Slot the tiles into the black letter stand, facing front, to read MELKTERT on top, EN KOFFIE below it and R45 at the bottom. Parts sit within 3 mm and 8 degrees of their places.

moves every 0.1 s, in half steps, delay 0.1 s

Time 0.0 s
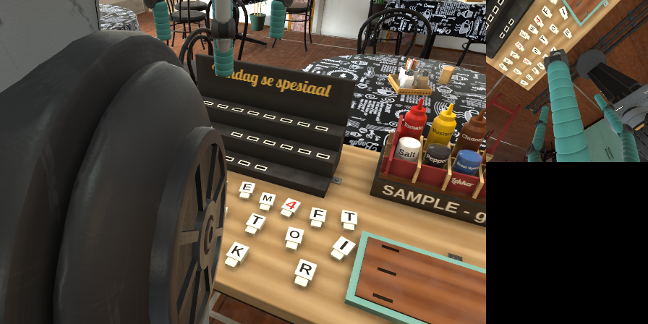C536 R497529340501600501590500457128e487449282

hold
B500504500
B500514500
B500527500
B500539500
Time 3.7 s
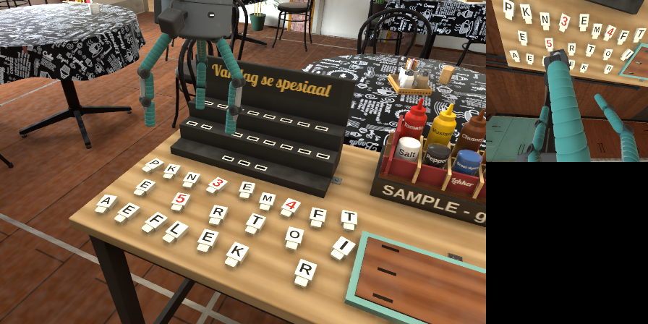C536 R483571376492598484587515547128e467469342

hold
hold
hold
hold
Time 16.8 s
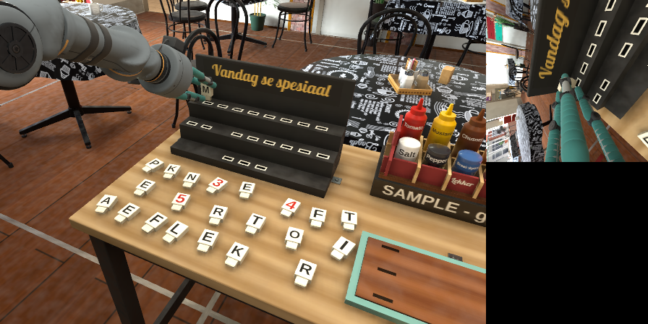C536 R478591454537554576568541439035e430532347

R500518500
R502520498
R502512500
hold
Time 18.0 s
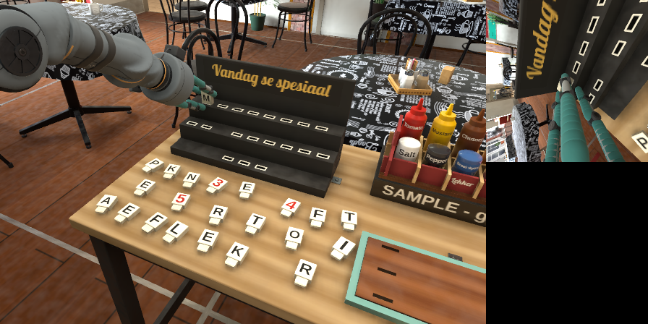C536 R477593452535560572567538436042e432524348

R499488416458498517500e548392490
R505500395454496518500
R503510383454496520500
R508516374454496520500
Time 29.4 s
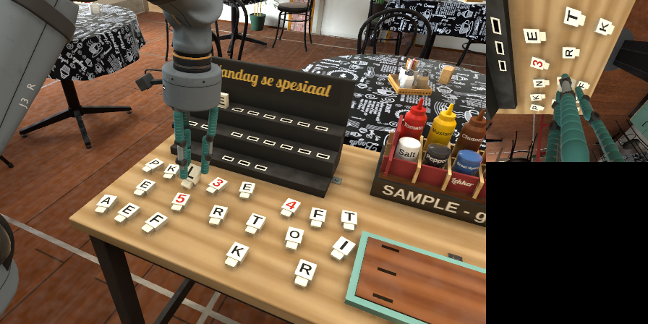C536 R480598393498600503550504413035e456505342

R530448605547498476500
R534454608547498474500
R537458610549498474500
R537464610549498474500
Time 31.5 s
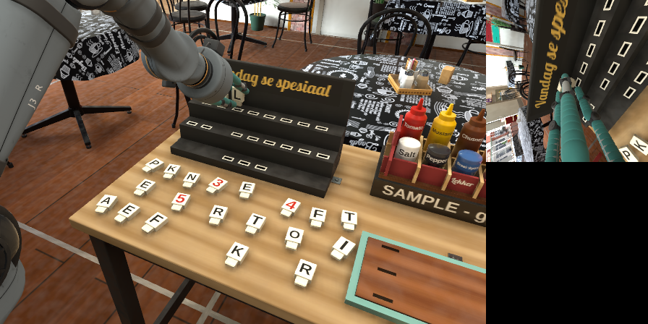C536 R498588445534556576565544438035e456510348

R500520502
R502518500
R502518498
R500518498
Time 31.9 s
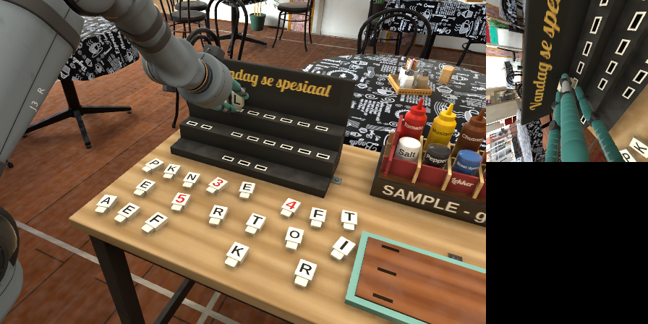C536 R498593445535556575564544437035e457512349

R500512500
hold
R500502500498502502500
hold
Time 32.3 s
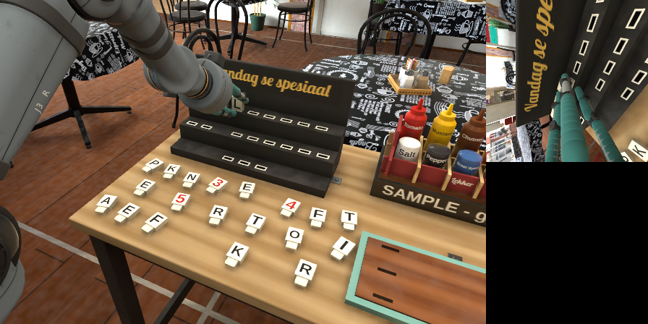C536 R498594445535556575564544437035e457513350

R500502498500500500500
hold
hold
R500502500498500502510
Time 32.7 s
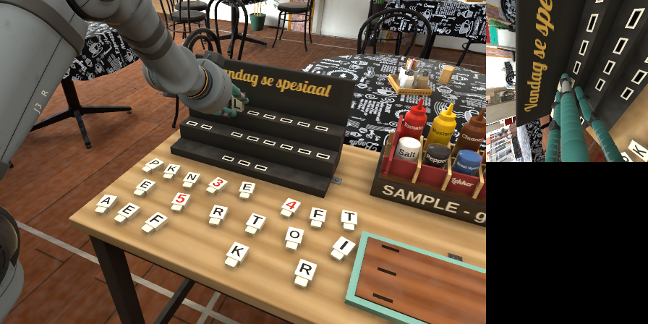C536 R498595445535556575564544437035e457513350

R500502500500500500504
R500500498498500500500
R497496491493498503500
R495490483489496506508
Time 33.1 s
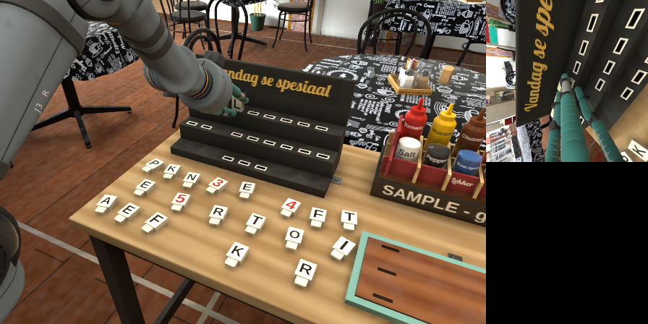C536 R498595444534558574564543437038e457512349

R492484464478490510500
R492482444467486514500
R498488418461486515500
R500496400459486515500
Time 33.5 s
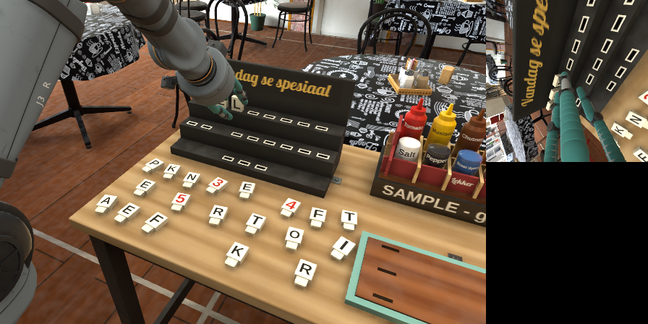C536 R496592435524573564566536434044e462504341

R502508385456488517500
R506516375454490516500
R510524374452492516500
R510530374452496516500
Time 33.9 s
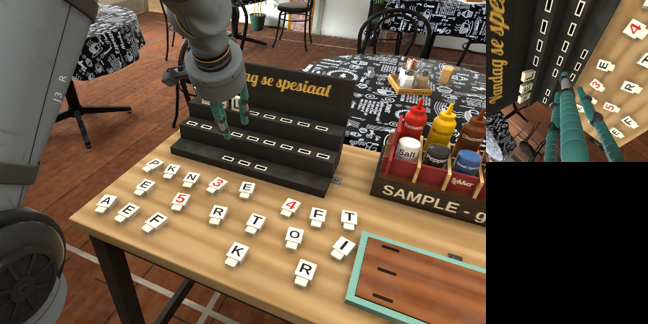C536 R497594409510591539568522430044e468499333

R512534376453498514500
R512536378451500514500
R513536384451504514500
R512538397453506514500
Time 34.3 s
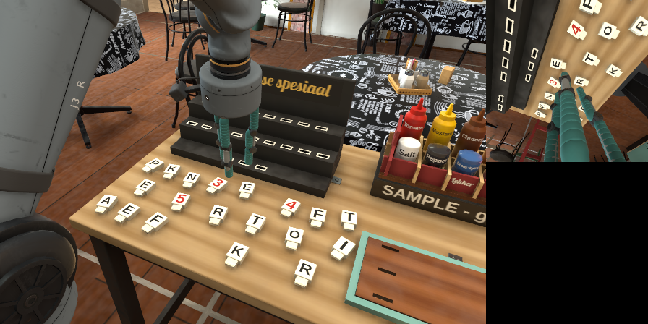C536 R499601382499600506567505426044e475502333

R510538408453508514500
R510536421455510514500
R507536436455512514500
R507534448459512515500
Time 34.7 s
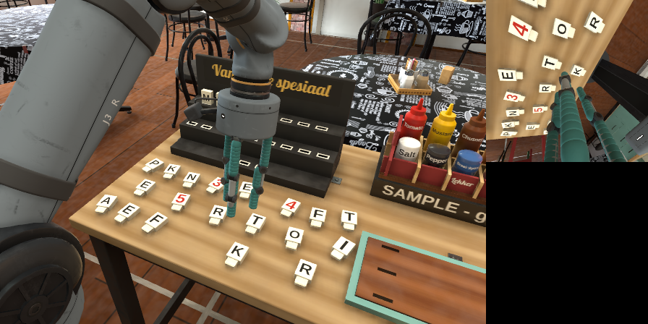C536 R501609364488596473562487423044e484514341

R504534464465510512500
R504532476472510511500
R500524488481508507500
R501516496489506504500
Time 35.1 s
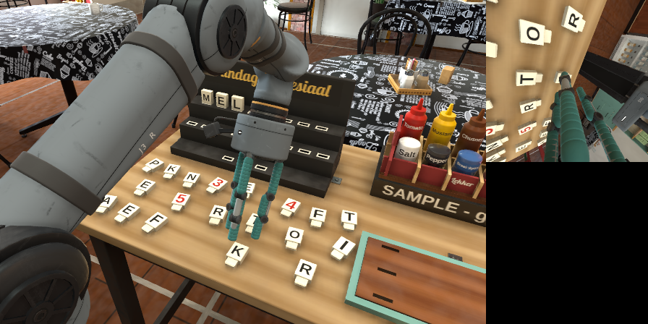C536 R502615357475585453558474423044e491531347

R498508500
R500504500
hold
hold
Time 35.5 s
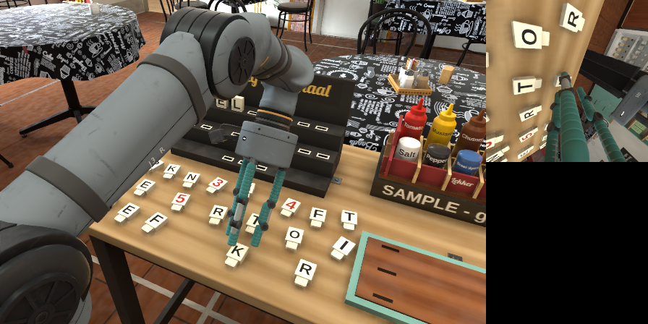C536 R502617357474583451557472423044e492533348

R500514498500498500500
R498524498
R498526498500498500500
R500520500500500500492
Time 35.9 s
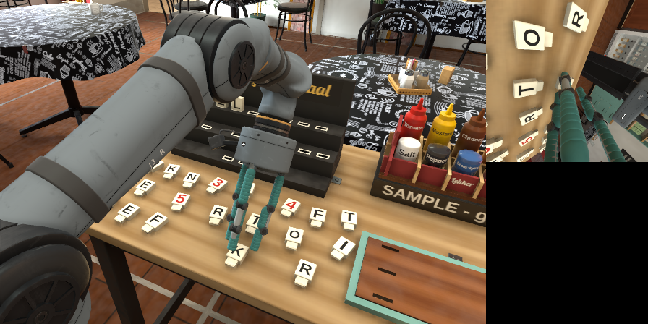C536 R502621356474583450558472424044e492535349

R500512500
hold
R500500500502500500490
hold
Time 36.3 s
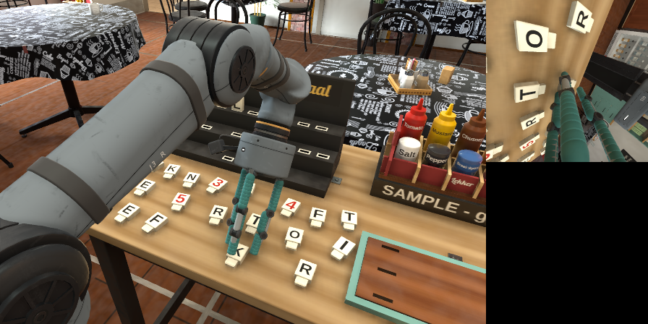C536 R502622356474583451558472423044e492536349

hold
R500500500498498500497
hold
R500498502500500500490
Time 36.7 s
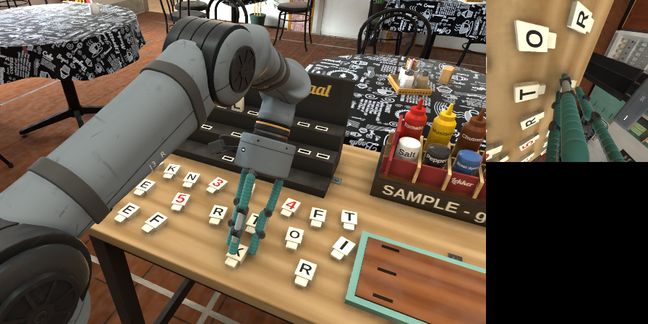C536 R502622356474583450558472424037e492536349

R500490502504500499500
R501478504509500496500
R499462518522500490500
R496446536533500486500
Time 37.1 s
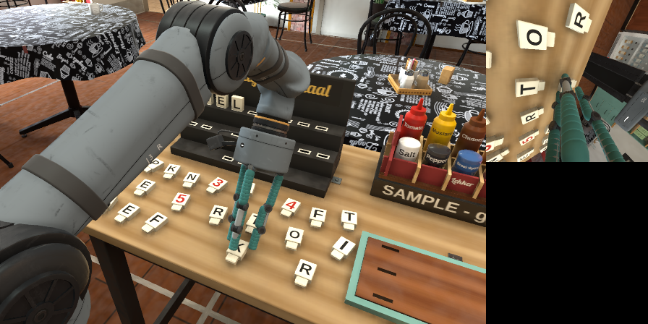C536 R502618358478588457557476422035e490526346

R494434558542500481500
R494430578547500478500
R495432595547500478500
R498436603546500480500
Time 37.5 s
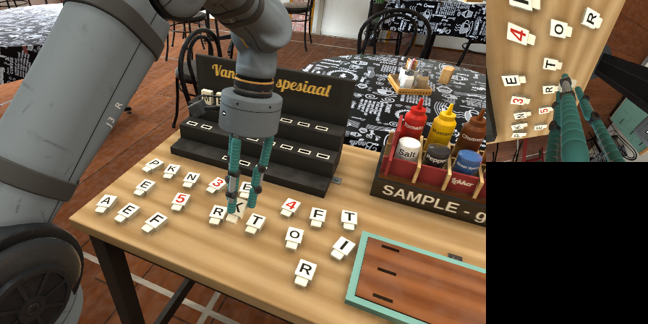C536 R501603374493599489555494417035e478506337

R499442609546500480500
R500448612549500478500
R504452616549500478500
R505454619549500478500
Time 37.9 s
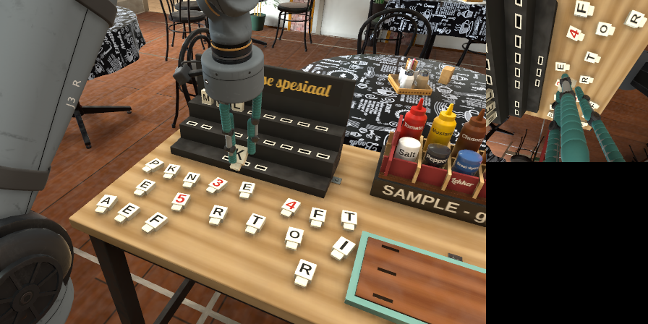C536 R501591399510597524556515418035e469499333

R509462619551500479500
R511468622551500477500
R516478615549500476500
R518490603547500476500
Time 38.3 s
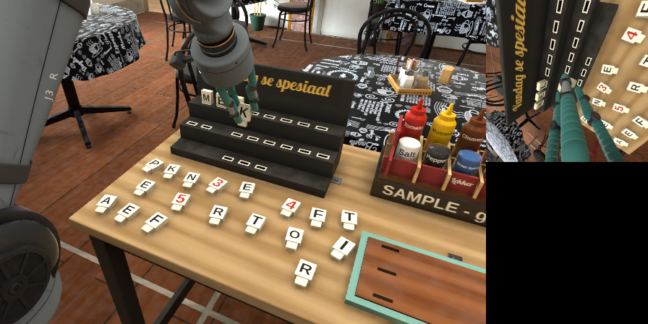C536 R504584424525579556560533427035e464500335

R519504585544500479500
R517514564535500484500
R515518539524500488500
R513518521516500493500
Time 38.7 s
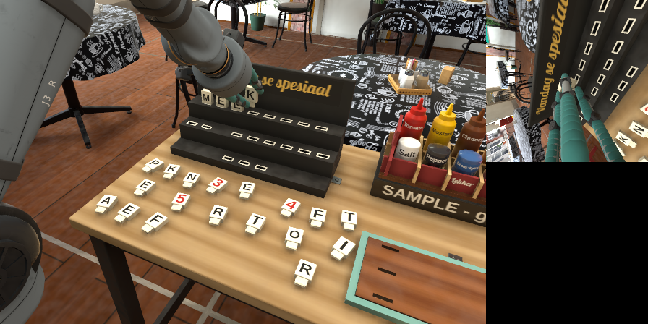C536 R507585439533558574565543437035e463506343

R507516507
R504512503
R500510500
hold
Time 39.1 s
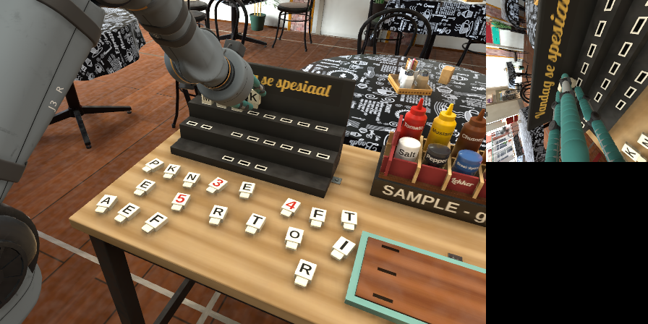C536 R508588440534556576565544438035e464508344

hold
R500502500
hold
hold
hold
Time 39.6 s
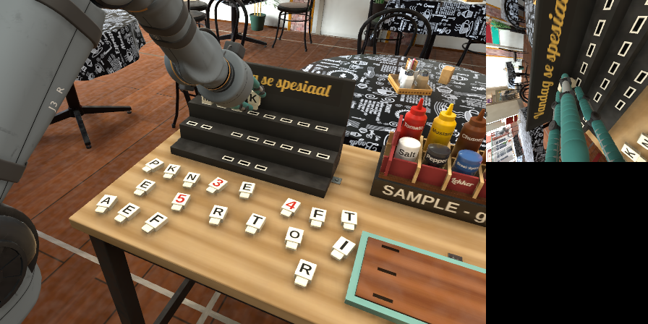C536 R508588440534556576565544438035e464509344

R500508500
R500518502498500502500
R500520502
R502520500
R502518498
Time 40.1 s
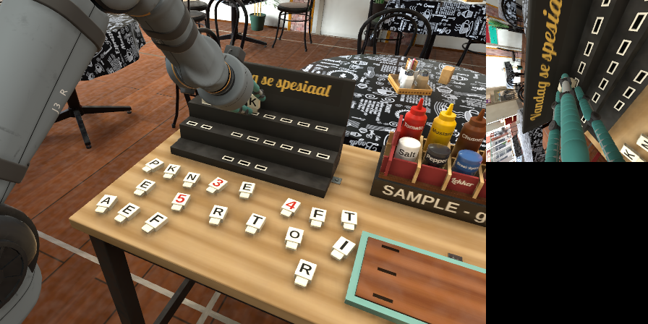C536 R508592440533557575565544438035e465511346

R500518498
R500512498
hold
R502502500500500502500
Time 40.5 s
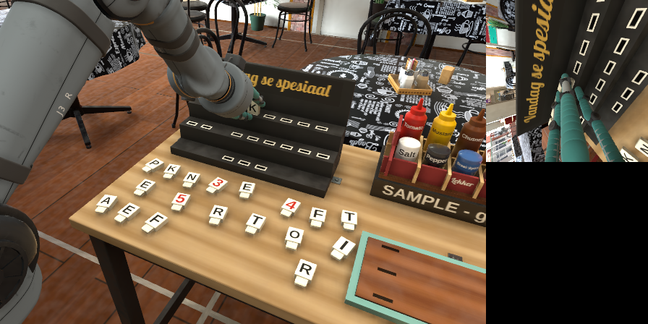C536 R508595440533557576565544438035e465512347

hold
R502502500500500500500
hold
R502502500500500500510
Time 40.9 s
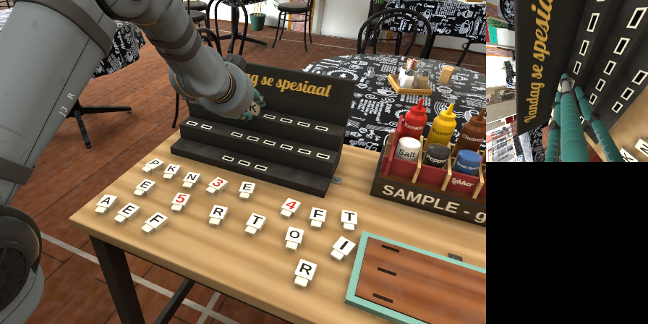C536 R508595440533557576565545439035e466512347

R502502500500500500504
R500500498498500500500
R493494493493500503500
R491488482487500506505
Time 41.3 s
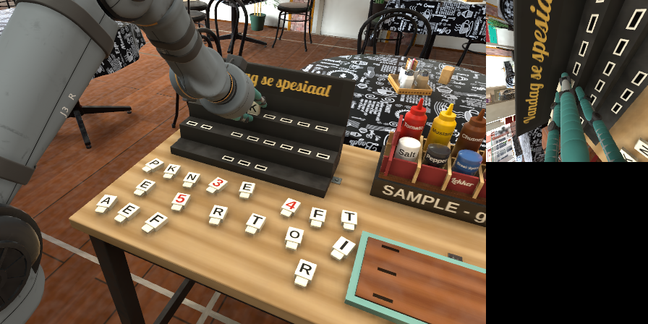C536 R508595440533558575565544438039e466511346

R489482461476500512500
R491484437465498516500
R498494410458498517500
R502510389454498518500
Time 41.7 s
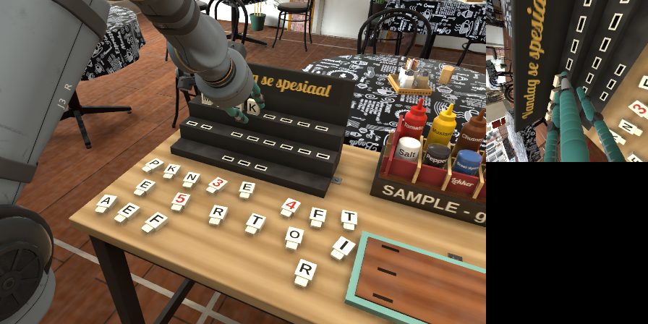C536 R506592429527574562561536430044e469503338

R501526378454498520500
R504538375453498522500
R510546378453498522500
R512550386454498520500
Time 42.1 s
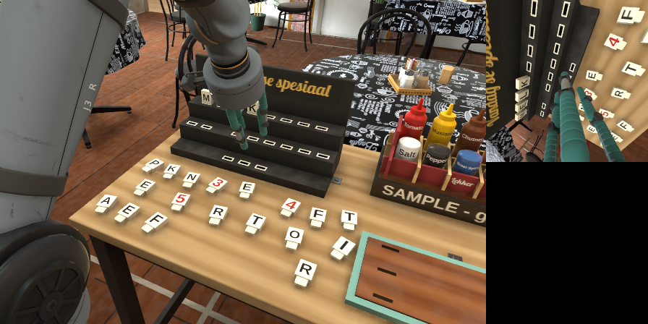C536 R507598403514593534558520421044e476501332

R512550399452498520500
R511548415452498520500
R510546431454500520500
R510544445456500519500
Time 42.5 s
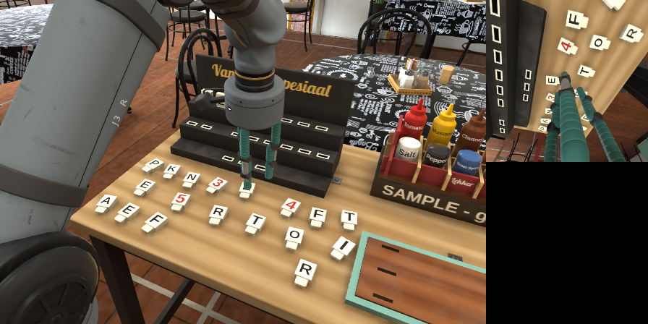C536 R509608383499600500557501418044e485511338

R507542461461498515500
R504538476469498513500
R502528488478500508500
R501518496487500504500
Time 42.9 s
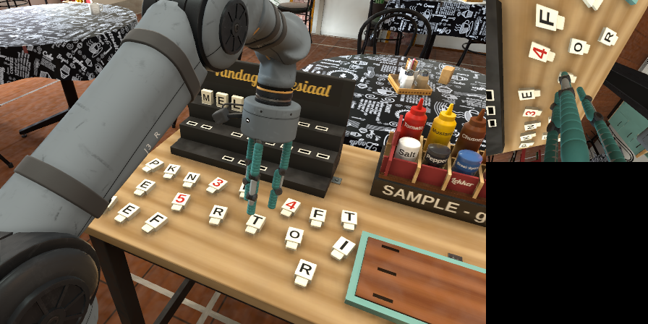C536 R511616375487596474558486420044e491530347

R500510500
R500506500
R500504500500500500500
hold
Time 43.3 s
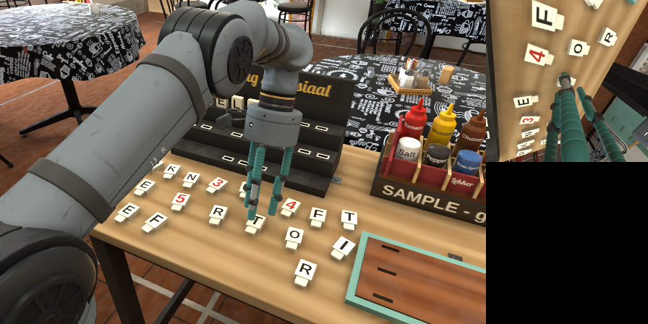C536 R511618375486595471559484421044e491533348

R500500500
hold
R500500500
R502510500
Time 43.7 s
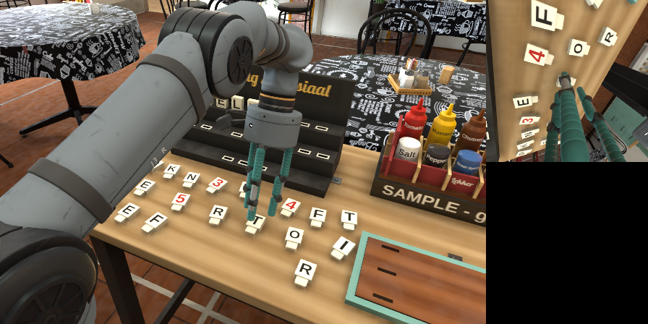C536 R511618375486595471559484421044e491533348

R502520500500502500500
R500522498
R500518498500500500491
R500510500
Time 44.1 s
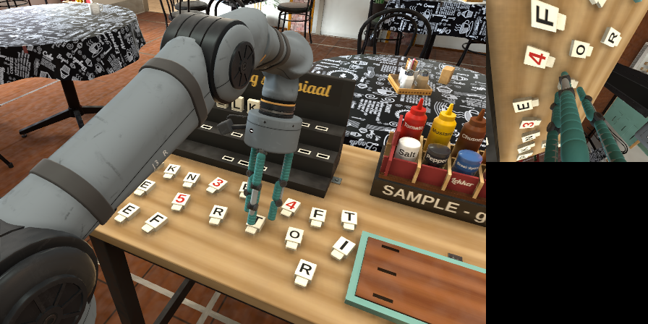C536 R511622375486595471558484420044e492535349

hold
hold
R500498500500500500490
R500490502504500499500
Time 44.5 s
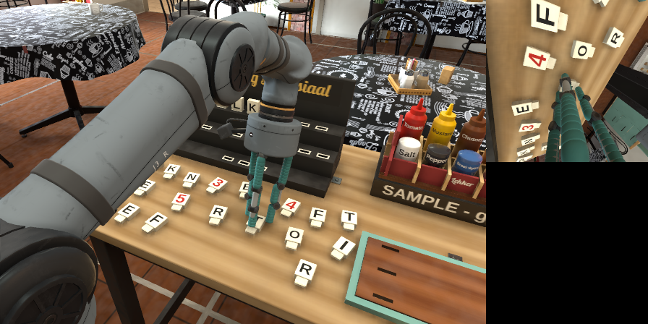C536 R511622375486595471558484420036e492536349

R501480504511500496500
R501466508522500490500
R499452518535502484500e476384441
R496436536546502480500e466382427
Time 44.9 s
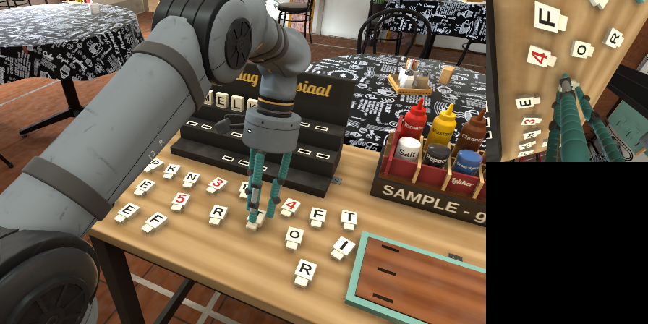C536 R511617377492598483557491419035e488518341

R497426552551500479500e460398426
R497424571553500477500
R501426586553500477500
R503430594553500477500
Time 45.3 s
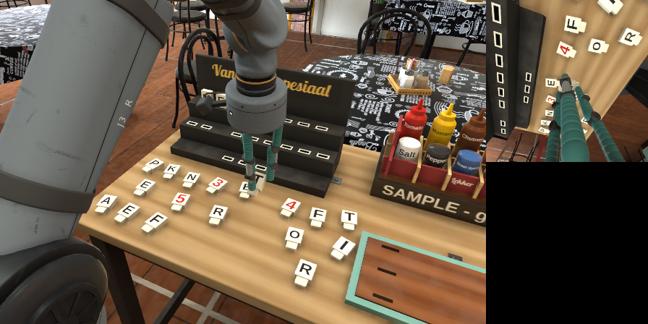C536 R510601390510597522557512419035e479500327

R506436601553500477500
R510446605553502475500
R515452610555502475500
R515468608555500475500
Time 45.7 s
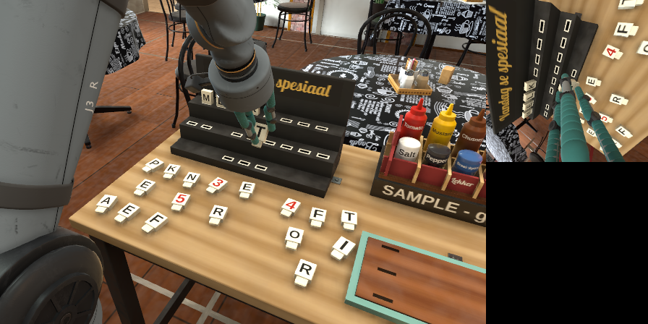C536 R512588412526578557560533427035e472497327

R519484599555500475500
R524500580549500476500
R526512560542502479500
R519516540533502484500
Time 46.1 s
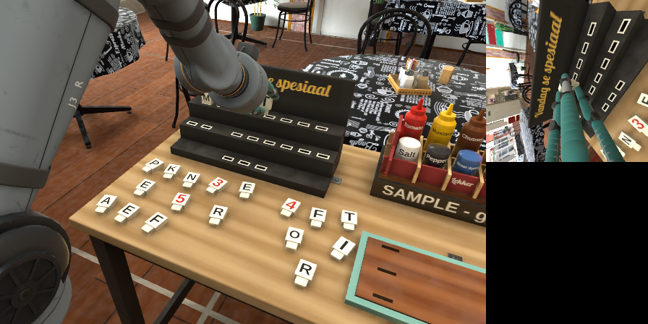C536 R516585431536546581567547443035e473507340

R510518524521500487500
R504516511509500494500
R504512503
R502508500
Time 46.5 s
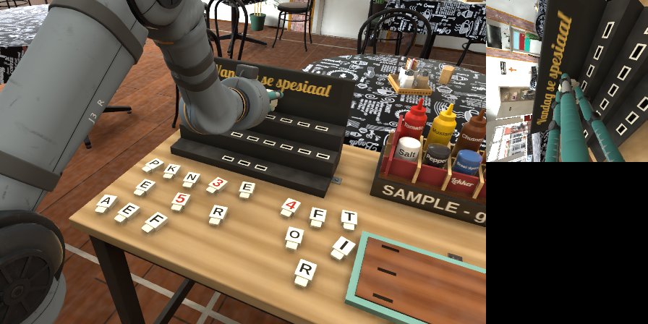C536 R518588436540532586570550449035e475514346

R500506500500500500500
hold
hold
hold
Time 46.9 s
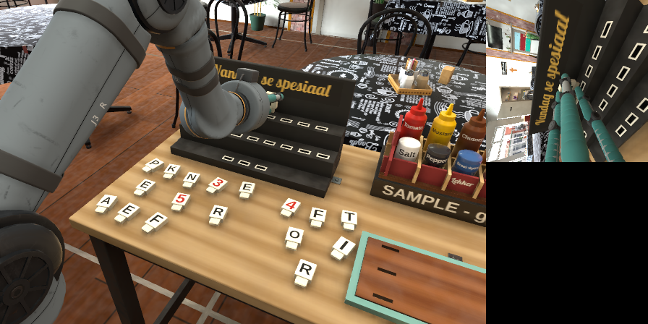C536 R518589436540532586570550449035e475515346

R498512500
R498522500498500500500
R500522500
R500518500
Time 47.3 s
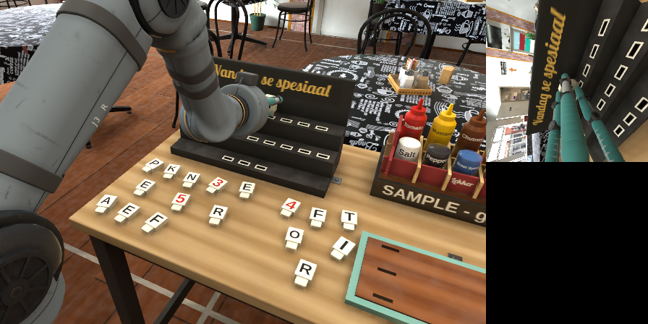C536 R518592436540533586570549449035e475517348

hold
R500504500
hold
hold
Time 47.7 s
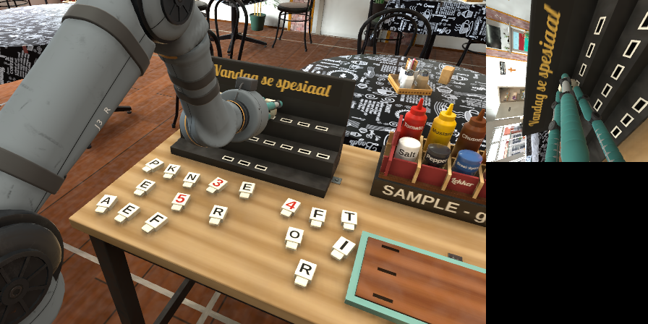C536 R518593436540533586570549449035e475518348

R500500500491500504500
R498500500482500509500
R498498498478500510500
R497500495478498510500
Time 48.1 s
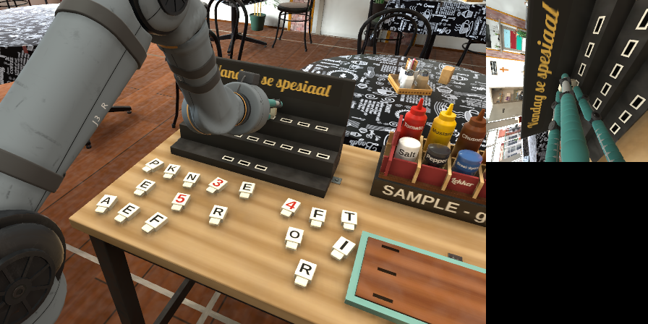C536 R518593436538544582568547443035e474513346

R499508496487498506500
R500514498
R500512498
hold
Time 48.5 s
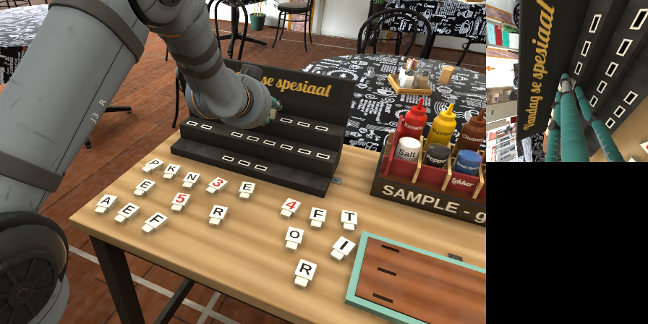C536 R518595436536548580568545442035e475513345

hold
R500504500498502502510
R500504500498502502504
R499498496496500501500
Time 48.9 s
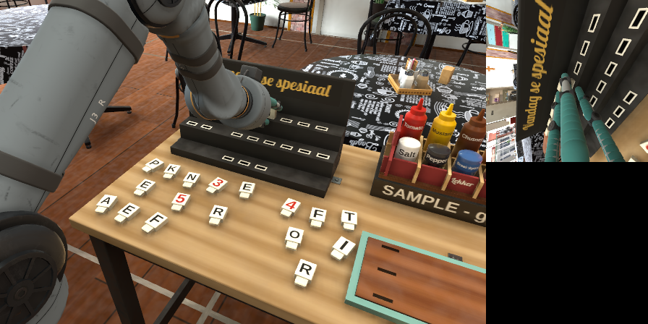C536 R518595435536549579567545441039e474513345

R494494489491498504500
R484488477484500507505
R468482464474500512500
R443486455465498514500
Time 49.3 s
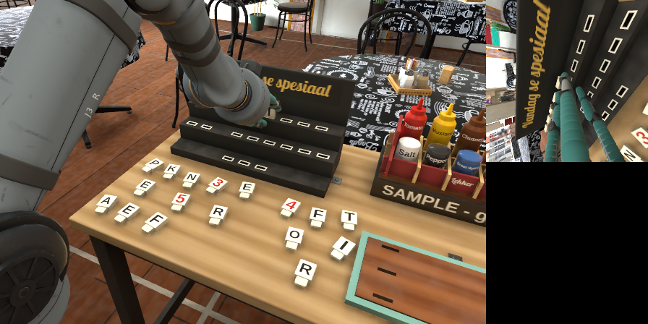C536 R514593430533561572565541436045e471506340

R422496449460498517500
R402510448458498519500
R386520447458498519500
R379528448458500517500
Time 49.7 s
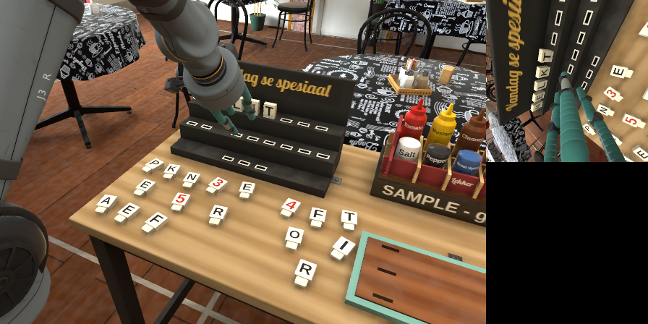C536 R494595419522583552561530427044e458500337

R383534451456500517500
R386540453456500517500
R394542459458500519500
R401542464456500519500
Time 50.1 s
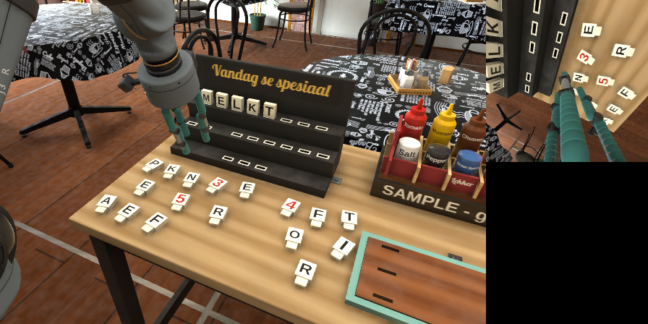C536 R469603409510597523558513420044e448503343

R414542470456498519500
R425540474458498519500
R441538479460498517500
R456536486467500516500
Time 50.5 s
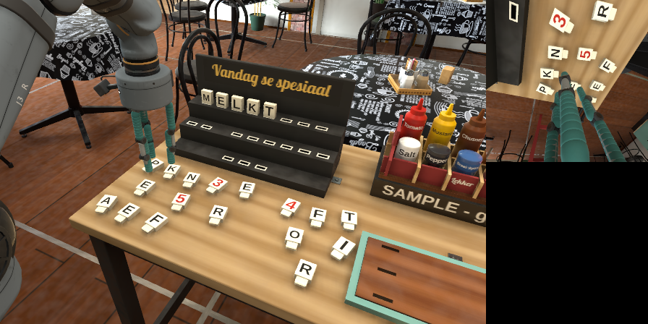C536 R453611404497600492558495419044e446517356

R469536490471500513500
R483528495480500511500
R492520499486500508500
R496512499493500505500
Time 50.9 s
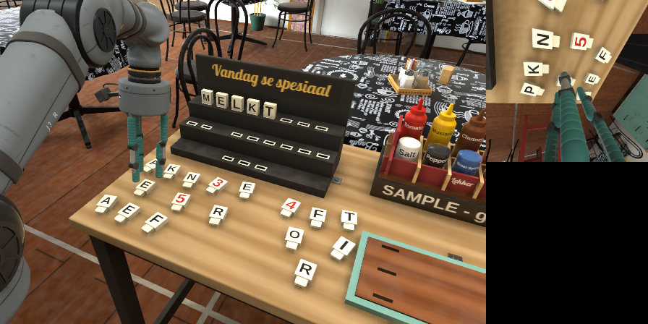C536 R449617403489596476559487420044e448534364

R498508500
hold
hold
hold
hold
